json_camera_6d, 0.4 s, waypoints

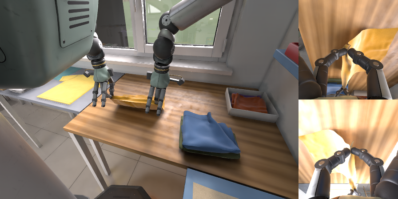R 41 1 625, -5 79 61, -27 58 -77, 0, tips 0 -5 142, 23 103 129, 0 13 145, -23 102 129. L -193 -26 680, 16 82 55, 25 -57 78, 0, tips 0 8 143, 23 -103 129, 0 -9 145, -23 -103 129. Base. Camera 482, -5 -81 -58
{"right": {"position": [0.041, 0.001, 0.625], "rotation": [0.961, 0.201, -0.190, -0.272, 0.576, -0.771], "gripper": 0.000, "thumb": [0.000, -0.005, 0.142], "index": [0.023, 0.103, 0.129], "middle": [0.000, 0.013, 0.145], "ring": [-0.023, 0.102, 0.129]}, "left": {"position": [-0.193, -0.026, 0.680], "rotation": [-0.954, -0.013, 0.301, 0.254, -0.573, 0.779], "gripper": 0.000, "thumb": [0.000, 0.008, 0.143], "index": [0.023, -0.103, 0.129], "middle": [0.000, -0.009, 0.145], "ring": [-0.023, -0.103, 0.129]}, "base": [0.000, 0.000, 0.000]}

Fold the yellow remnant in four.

{"right": {"position": [0.041, 0.002, 0.625], "rotation": [0.961, 0.201, -0.190, -0.272, 0.576, -0.771], "gripper": 0.000, "thumb": [0.000, -0.003, 0.141], "index": [0.023, 0.103, 0.129], "middle": [0.000, 0.009, 0.145], "ring": [-0.023, 0.103, 0.129]}, "left": {"position": [-0.193, -0.026, 0.680], "rotation": [-0.956, -0.008, 0.295, 0.246, -0.574, 0.781], "gripper": 0.000, "thumb": [0.000, 0.003, 0.141], "index": [0.023, -0.102, 0.129], "middle": [0.000, -0.001, 0.142], "ring": [-0.023, -0.102, 0.129]}, "base": [0.000, 0.000, 0.001]}
